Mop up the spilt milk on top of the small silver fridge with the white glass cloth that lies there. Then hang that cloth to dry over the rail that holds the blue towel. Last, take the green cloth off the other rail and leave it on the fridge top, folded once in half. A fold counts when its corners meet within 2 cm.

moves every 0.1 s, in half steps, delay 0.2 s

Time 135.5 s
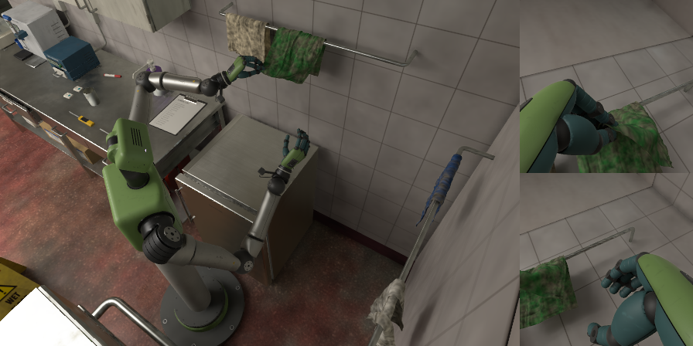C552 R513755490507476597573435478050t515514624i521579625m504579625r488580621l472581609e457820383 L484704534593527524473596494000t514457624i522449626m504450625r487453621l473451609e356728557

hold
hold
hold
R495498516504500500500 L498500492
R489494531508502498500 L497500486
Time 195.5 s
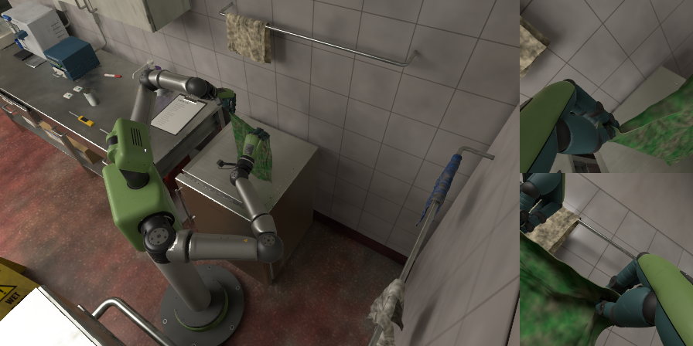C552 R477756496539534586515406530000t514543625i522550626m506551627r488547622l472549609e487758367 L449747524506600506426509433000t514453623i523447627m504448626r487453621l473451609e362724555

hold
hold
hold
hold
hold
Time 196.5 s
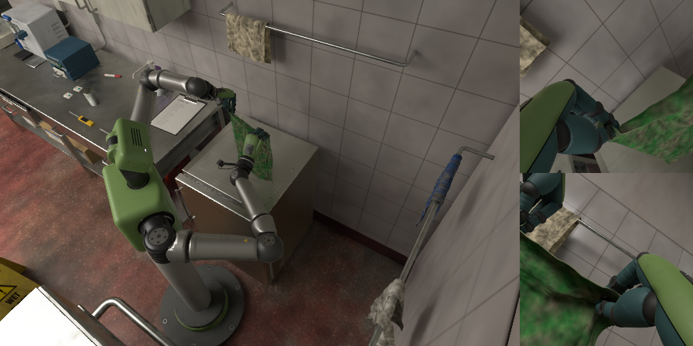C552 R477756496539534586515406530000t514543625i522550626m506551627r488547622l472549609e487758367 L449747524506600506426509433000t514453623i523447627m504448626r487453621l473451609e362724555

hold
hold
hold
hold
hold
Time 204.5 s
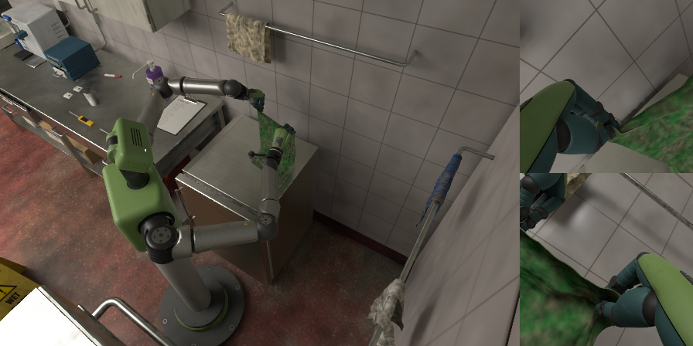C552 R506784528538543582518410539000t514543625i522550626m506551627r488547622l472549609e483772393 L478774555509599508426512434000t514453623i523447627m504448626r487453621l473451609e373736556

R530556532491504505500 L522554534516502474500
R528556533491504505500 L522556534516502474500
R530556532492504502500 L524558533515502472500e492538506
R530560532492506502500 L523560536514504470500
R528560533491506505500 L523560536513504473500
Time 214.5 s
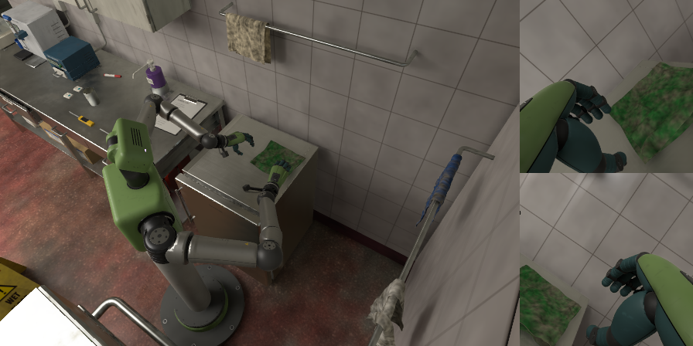C552 R495813490519574565531433568055t515512624i521582625m504582626r488582621l472585609e486763362 L459821536532593517421536450055t515488624i521418625m504419626r487418621l472416609e352762561

L545534517484478522500e572498488
L546534519484478522500e571498486
L543534518485480519500e565504482
L537536515488482515500e558508481
L526538511491486514500
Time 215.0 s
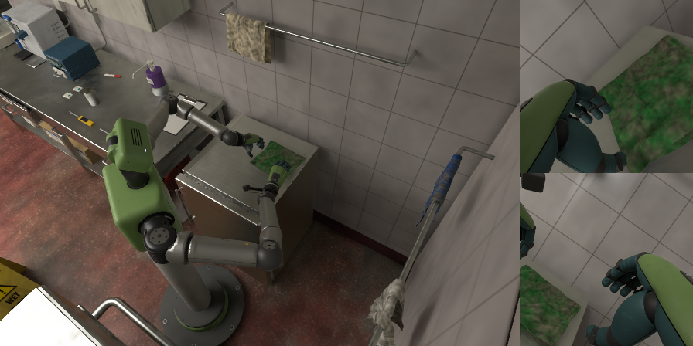C552 R495813490519574565531433568055t515512624i521582625m504582626r488582621l472585609e486763362 L470831541509599506429511430055t515488624i521418625m504419626r487418621l472416609e372762558

L515536508496492509500
L509532504497496504500
L503528501
L500526500
L500526500
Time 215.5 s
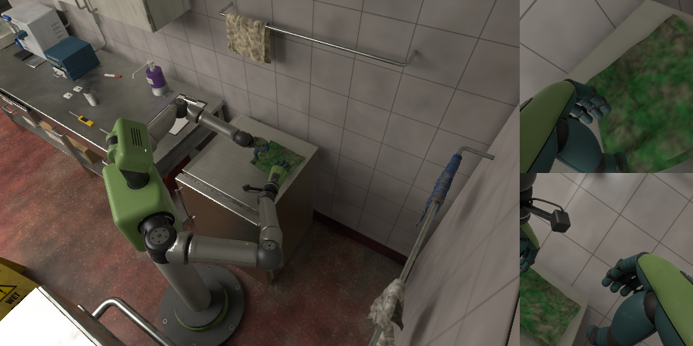C552 R495813490519574565531433568055t515512624i521582625m504582626r488582621l472585609e486763362 L476841543500600500435500424055t515488624i521418625m504419626r487418621l472416609e383766554

L500522500
L500520500
L500512500
hold
hold
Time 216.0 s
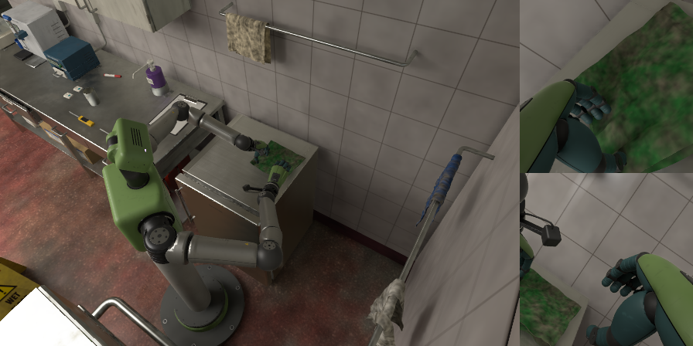C552 R495813490519574565531433568055t515512624i521582625m504582626r488582621l472585609e486763362 L476847543500600500435500424055t515488624i521418625m504419625r487418621l472416609e384769553

Lm499499500
hold
L501504502
L500506504m500499500
L502506508m500498500
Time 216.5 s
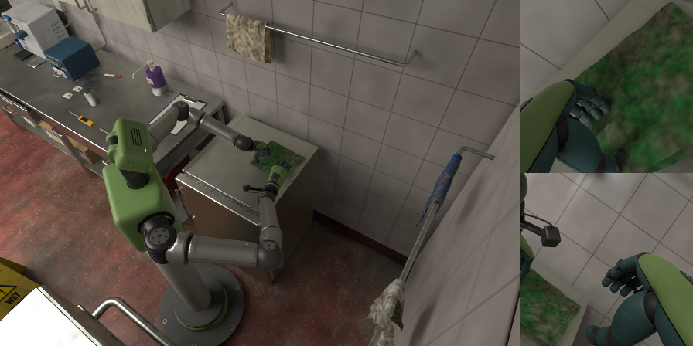C552 R495813490519574565531433568055t515512624i521582625m504582626r488582621l472585609e486763362 L476847543500600500435500424055t515489624i521418625m504419625r487418621l472416609e384769553

L503506510i500499500
L503508510
L504508512i500498500
L504506512m500498501
L503508510t500499500
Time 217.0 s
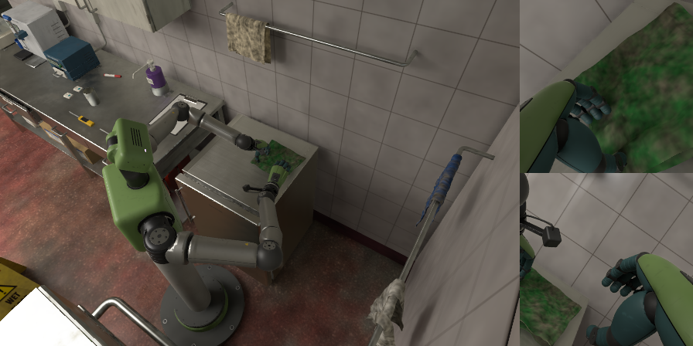C552 R495813489519574565531433568055t515512624i521582625m504582626r488582621l472585609e486763362 L477847545501600500435501424055t515489624i521420625m504419625r487418621l472416609e384770553

L502508508
hold
hold
Li500498500m500497501
hold
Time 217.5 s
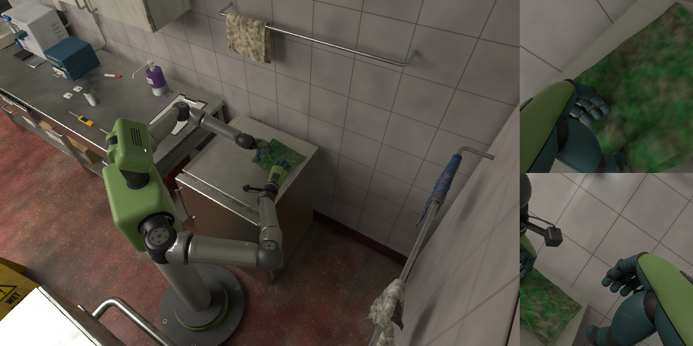C552 R495813490519574565531433568055t515512624i521582625m504582626r488582621l472585609e486763362 L478847546501600500435501424055t515489624i521419625m504419625r487418621l472416609e384770553

L498500501
L498490501i500498501e501488502
L498476501500500500500i500499501m500498501e496482505
L497464499501502497500i500501500m500501500e490480507
L489464497504506495500
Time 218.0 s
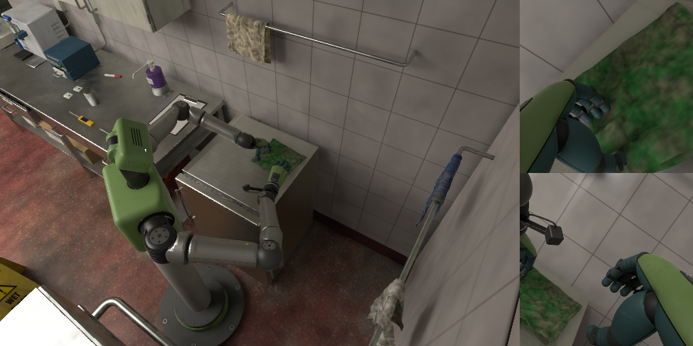C552 R495813490519574565531433568055t515512624i521582625m504582626r488582621l472585609e486763362 L477846546500600500435500424057t515488624i521416626m504416626r487418621l472416609e384769553

L476472492510512488500m500502499
L467480488514518484500
L460484484515520481500
L460484484515522481500
L458484483517522480500
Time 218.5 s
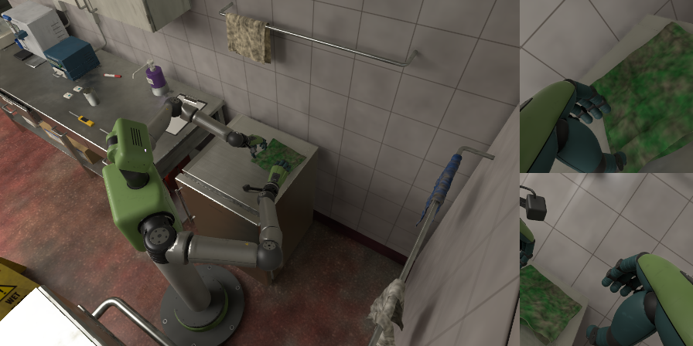C552 R495813490519574565531433568055t515512624i521582625m504582626r488582621l472585609e486763362 L472838545511599508428513432055t515488624i521418625m504418625r487418621l472416609e376765557

L459484485515520481500
L464486487513520482500
L469488489512516485500
L478492491508512489500
L488494495504506494500
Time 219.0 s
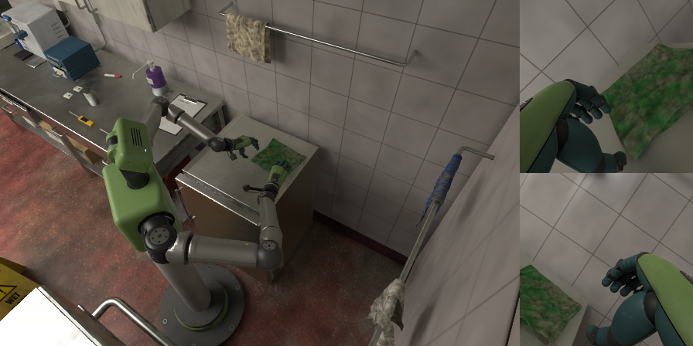C552 R495813490519574565531433568055t515512624i521582625m504582626r488582621l472585609e486763362 L462833541531593519421536450055t515488624i521418625m504418625r487418621l472416609e359767560

L496498497501502497500e496494502
hold
hold
hold
hold
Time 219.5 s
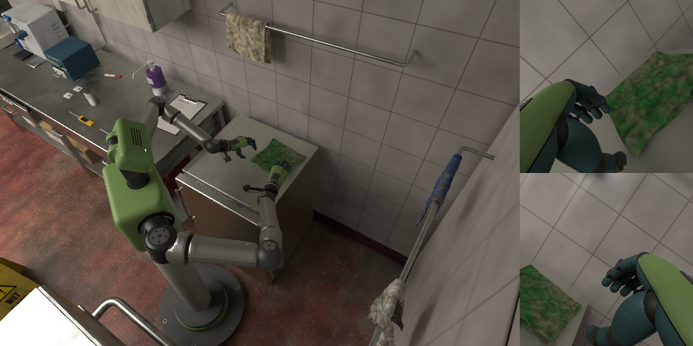C552 R495813490519574565531433568055t515512624i521582625m504582626r488582621l472585609e486763362 L460832540536591520421541455055t515488624i521418625m504418625r487418621l472416609e354766560

L494488496502502499500
L486476491504504495500
L477460485504508491500
L471448479503510489500
L468442478505512488500
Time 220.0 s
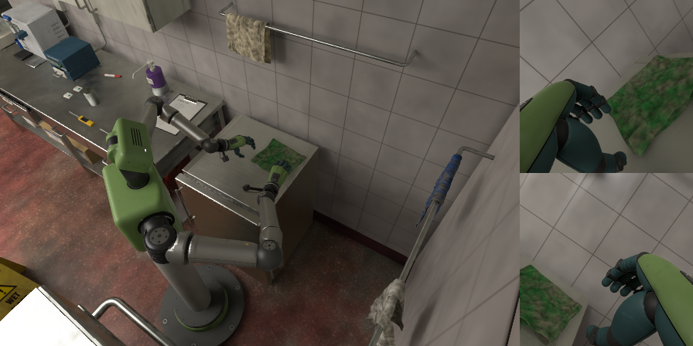C552 R495813490519574565531433568055t515512624i521582625m504582626r488582621l472585609e486763362 L457827538539590521421544458055t515488624i521418625m504418625r487418621l472416609e350765561

L470446477506510490500
L477458482504508491500
L485472488502506495500
L492488493
hold
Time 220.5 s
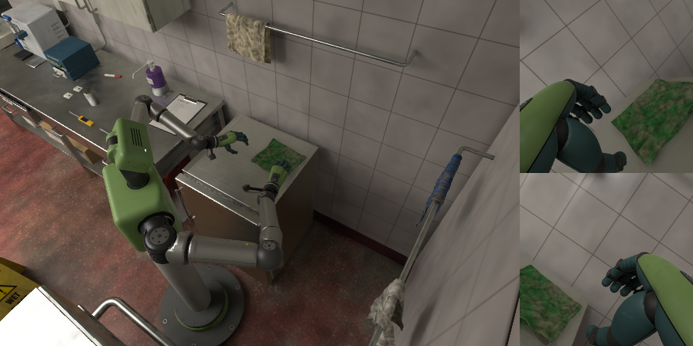C552 R495813490519574565531433568055t515512624i521582625m504582626r488582621l472585609e486763362 L451815533548585521422553466055t515488624i521418625m504418625r487418621l472416609e340762560

hold
L500500500
hold
hold
hold
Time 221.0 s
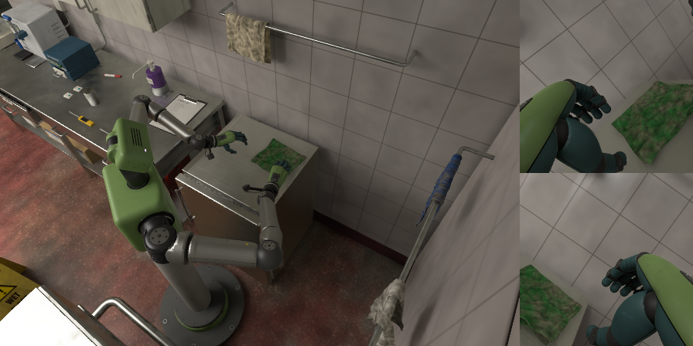C552 R495813490519574565531433568055t515512624i521582625m504582626r488582621l472585609e486763362 L450814533548585521422553467055t515488624i521418625m504418625r487418621l472416609e338762560

hold
hold
hold
hold
hold
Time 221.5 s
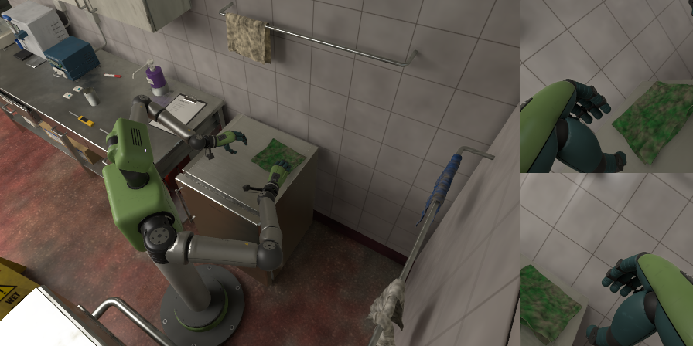C552 R495813490519574565531433568055t515512624i521582625m504582626r488582621l472585609e486763362 L450814533548585521422553467055t515488624i521418625m504418625r487418621l472416609e338762560

hold
hold
hold
hold
hold
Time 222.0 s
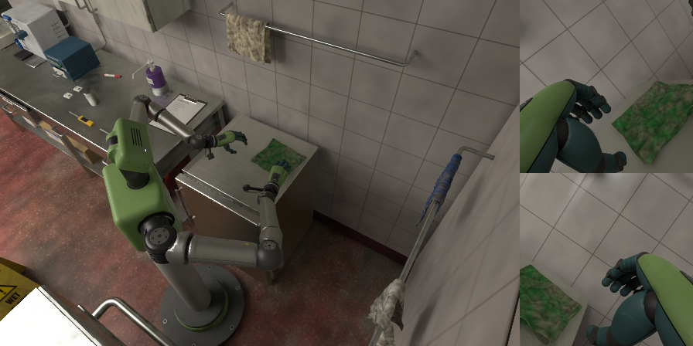C552 R495813490519574565531433568055t515512624i521582625m504582626r488582621l472585609e486763362 L450814533548585521422553467055t515488624i521418625m504418625r487418621l472416609e338762560

done
